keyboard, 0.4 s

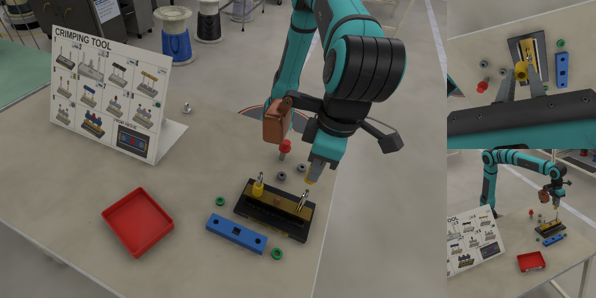R 196 396 320, 0 100 0, -43 0 -90, 23. Base. Camera 564, 2 73 69, 100 -3 0

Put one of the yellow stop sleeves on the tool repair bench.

> d16 f62 w50 x23
